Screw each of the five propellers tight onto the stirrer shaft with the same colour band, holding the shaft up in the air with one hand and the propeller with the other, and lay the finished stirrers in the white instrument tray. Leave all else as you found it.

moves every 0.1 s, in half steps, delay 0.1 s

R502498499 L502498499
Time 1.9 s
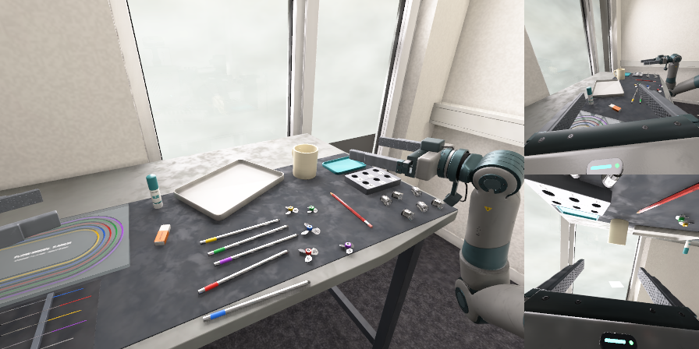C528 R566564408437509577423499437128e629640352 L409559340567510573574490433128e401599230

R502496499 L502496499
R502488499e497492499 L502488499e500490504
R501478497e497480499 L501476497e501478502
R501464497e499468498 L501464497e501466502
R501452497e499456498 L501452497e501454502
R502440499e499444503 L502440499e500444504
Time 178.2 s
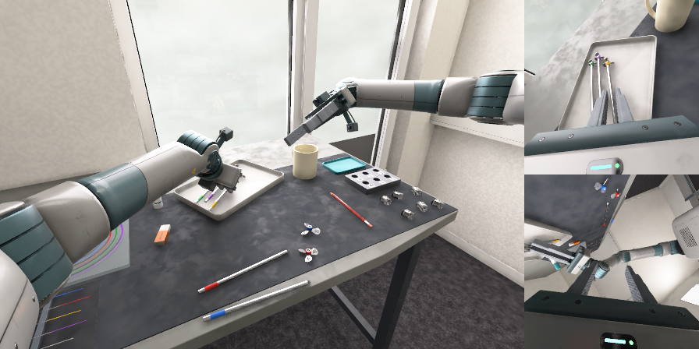C528 R518550395435521427549438439066e621529382 L472597417509571569592521466018e437543289

hold
R504514475504500500500 L504476486496500502500
R508532452511500499500 L509458470494500506500
R516558425523502496500 L515444437489506509500
R520574409538502495460 L519446403481512511500
R525582400551502493500 L519458369474522510500
R525582400556502490500 L518468346469534506500
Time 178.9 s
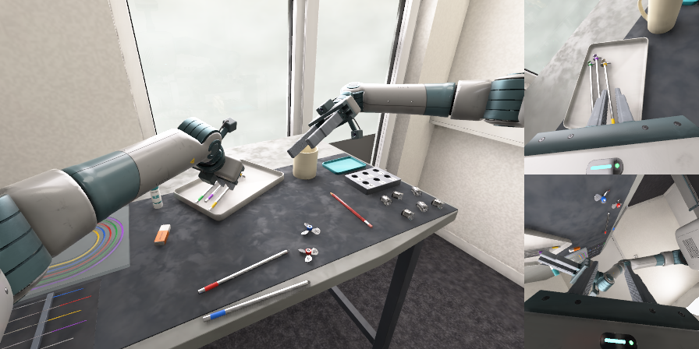C528 R520558386435529430548443433048e630530379 L474591410507575566590523463018e433538287

R523574405558502489500 L519480332469542501500e428458439
R522566412557502487500 L518484326470546496500e425466427
R520554420555502488500 L519486323474546489500e427476417
R519546428553502489500 L516484322478546485500
R517540436552502487500 L516482322484546479500
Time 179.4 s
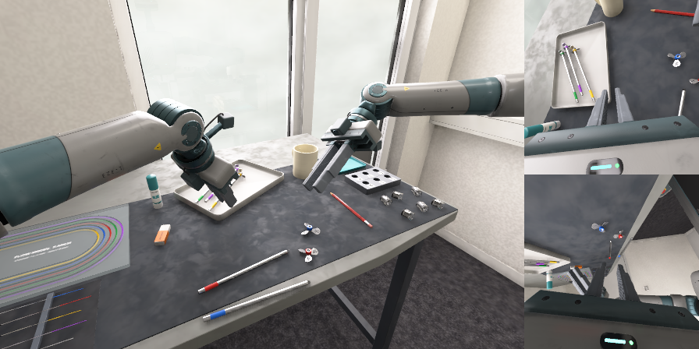C528 R524573368438558447543469415026e646525374 L477586379520586547577516439018e418531275

R515536439552502487500 L518482326489548476500
R509534447545500487500e500474504 L517486336496546472500
R506534453539500488500 L516494354501540472500
R499538464526500490500 L514506389505530477500
R494542473 L513518424506518483500
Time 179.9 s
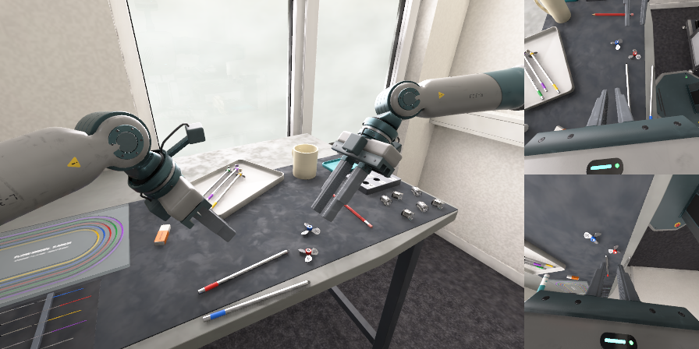C528 R527581357443577470541495409026e650520373 L480584347544583533557502418018e406533252

R493532483 L511518457
R497520490
hold
hold
hold
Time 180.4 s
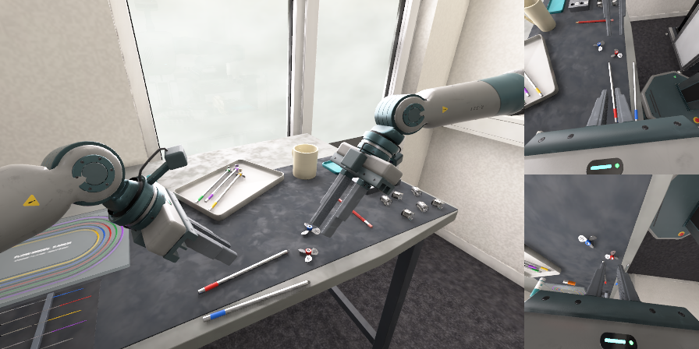C528 R526587353445580475540500408026e648521374 L482586337553579531551500414018e404537243

hold
R487510493 L516516507
R475522488 L531532515
R466534484 L544546521502502499500
R464538485 L543550524
R470538487503500501500 L537548518
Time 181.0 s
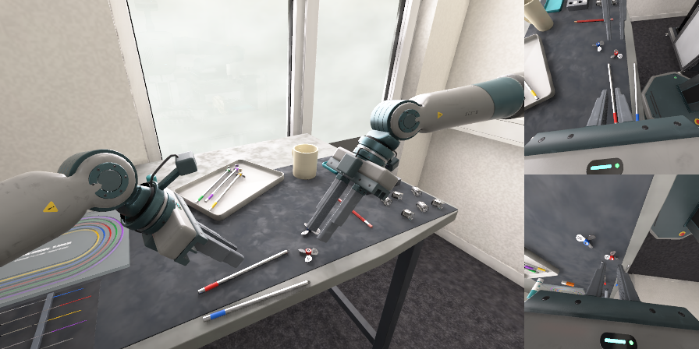C528 R524590352445580475541500409026e644523375 L486590339553579531550500414018e406540246

R477536488 L528544514500500500500
R485530490 L520536507
R491524491 L511528503
R495516496500500500500 L505516502
hold
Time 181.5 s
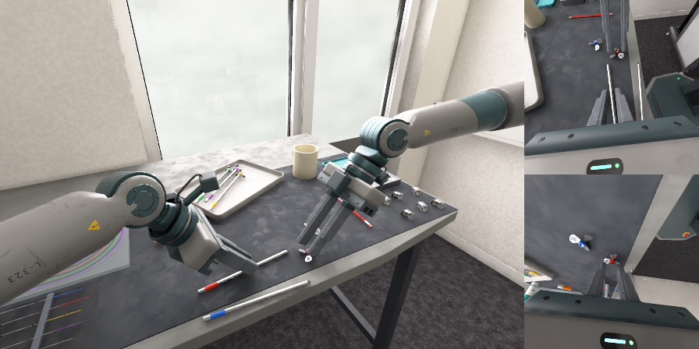C528 R519597350445580476541501409026e639528377 L491599342554579531550500413018e409545250

R499502498
hold
R499498498500500500474 L501498497500500500482
hold
hold
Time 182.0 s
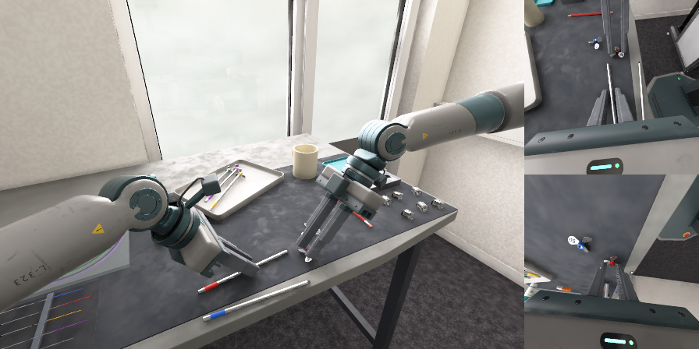C528 R519598350445580476541500409011e639529377 L491600343554579531550500413013e410546250

hold
R501498497
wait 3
R502478504 L501474502e495484507
R502460512501500502500 L504446507501498497500e493470513
R500444534507500505500 L510414518497488490500
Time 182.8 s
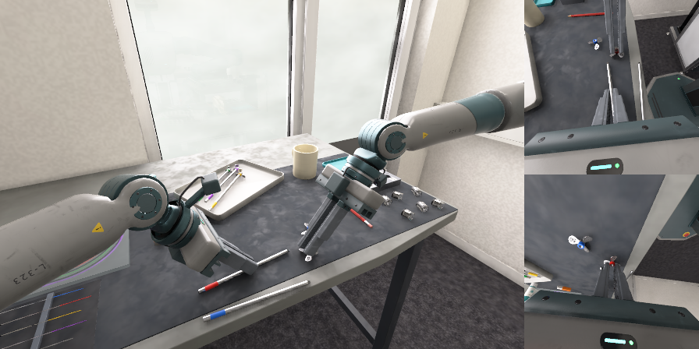C528 R519597351445580476541500409011e639529377 L492599343554579531550500413007e410546250

R499440553516500509500 L515396528489476481500
R496448566524500514500 L519398535485464472500
R492456573530500518500e524478494 L521408539480454463500
R488466573533502518500 L520422539478450460500
R483470569537502521500 L517430539477446458500
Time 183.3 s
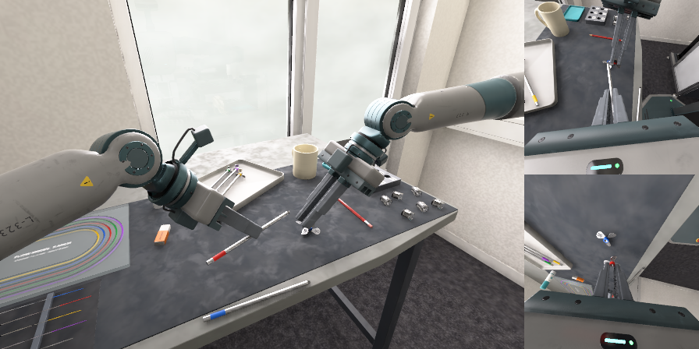C528 R518587362439578486540515410011e643524376 L495581349559573535565484426007e409539254

R480472568537502521500 L517438539477446458500
R478472567538500523500 L517440539477446458500
R473472567537500521500 L518442540480446459500
R470472569537500521500 L516444541480446459500
R464470568538502523500 L516446541477446458500
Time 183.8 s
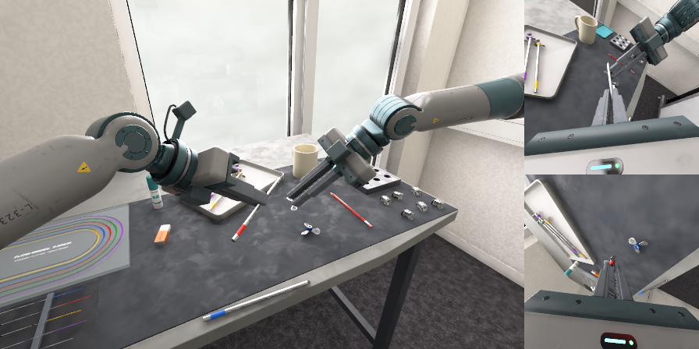C528 R514582376428570504536541416011e647524374 L498569357562562547578454457007e410540255

R463470566538502523500 L516448541477446458500
R460468563538502523500e489524501 L514448542477446458500
R457466563536500524500 L513452541477446458500
R456464561538500523500 L512454539479446457500
R454464557537500521500 L511456537479446457500e522520524
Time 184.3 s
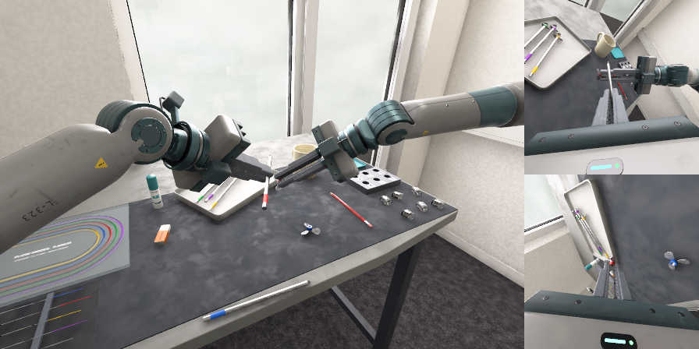C528 R506576389419555520527565429011e646528374 L501559366559554561570429495007e412542258

R453464551537502521500 L509460536477446458500e528528526
R451462548538502523500e472574490 L509462534477446458500e536532533
R449458544538502523500e468590483 L508468532477446458500e542540534
R448456542538502523500e463600479 L507468533478446460500e545540537
R447450536536502524500e455600477 L505470529479448461500e546538538
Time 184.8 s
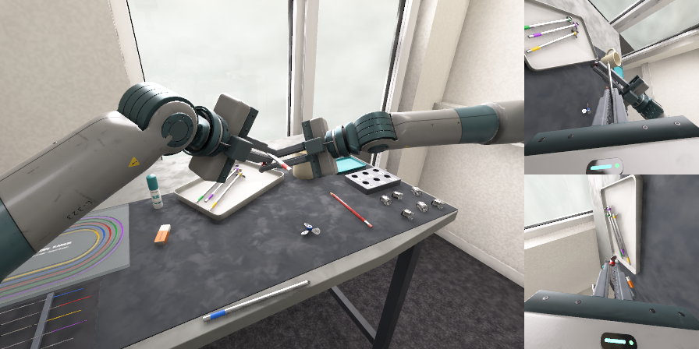C528 R496569399412536531516584448011e641538373 L503552373549549572543415529007e417548263

R447448527534502520500e451598477 L506474527481452465500e545532539
R457448510525502516500e458582478 L505480518488466475500
R473452492e467560482 L503486510493478483500
R486464487507502505500
R495478487
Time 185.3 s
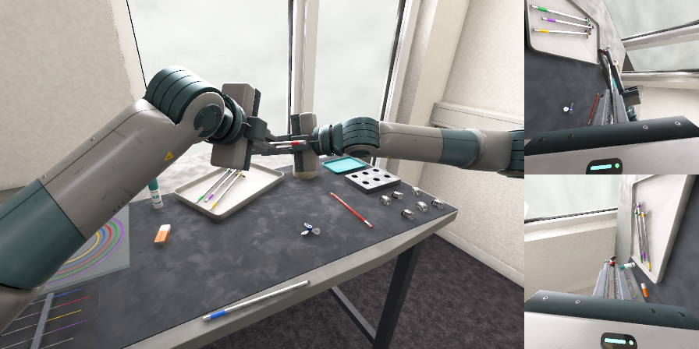C528 R488560403409521537506593464011e634554369 L503549378539548579517412545007e425553270

hold
R500496496501500502500
hold
hold
R504496491
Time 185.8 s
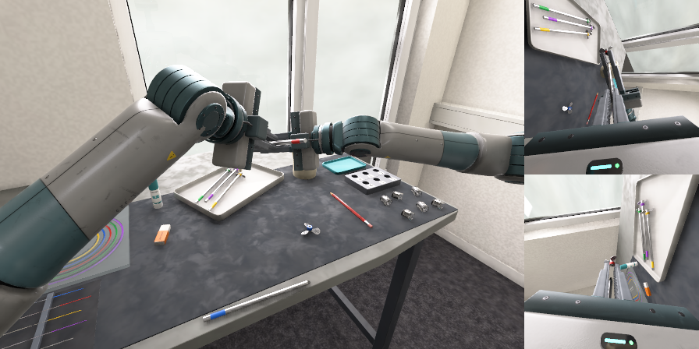C528 R488559402409519537505593464011e633557368 L504549378538548579516412546007e425554270

R506492483e502508495
R512490475e506514490
R512488473e505516488
R512488473e505518488
R512488475e505518488
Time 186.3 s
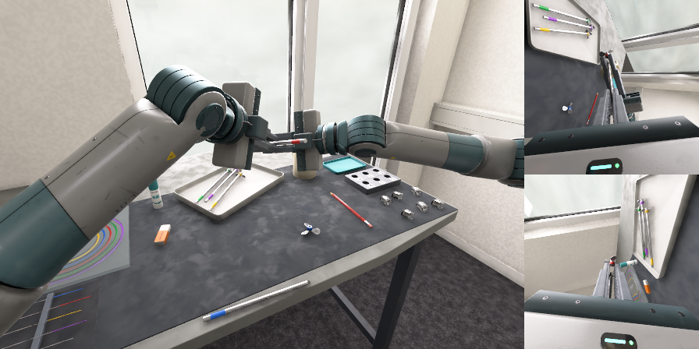C528 R490557399409519537505593464011e634559367 L504549378538548579516412546007e425554270

R509490479e502518487
R509492484e500518488
R506494485e498518488
R505494488e496518489
Re494518489
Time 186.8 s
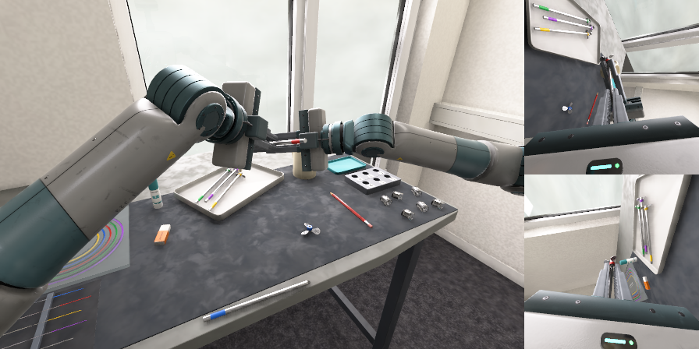C528 R491556396409519537505593464011e635562364 L504548378538548579516412546007e425554270

R502496492502500499500e493516492
R502498495503498494500e493506499 L498498496497502506500
R502498495507496487500 L498498496493506513500
R500498496513492479500e492472523 L499496498489508522500
R502500495516488471500 L499498498484512529500
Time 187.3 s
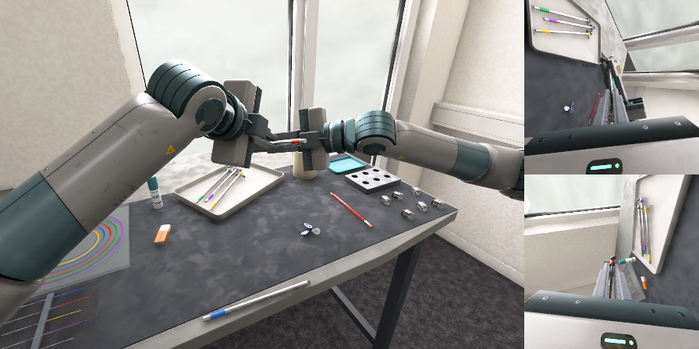C528 R492556395410522537509594467011e634564363 L504548378538551577520414547007e425552271

R502500495520484466500 L500496500482512533500
R502500495521484463500 L499496498479514537500
R502500495521484463500 L499496498479514537500
R502500495521484463500 L499496498479516537500
R502500495517486468500 L499496498482514530500
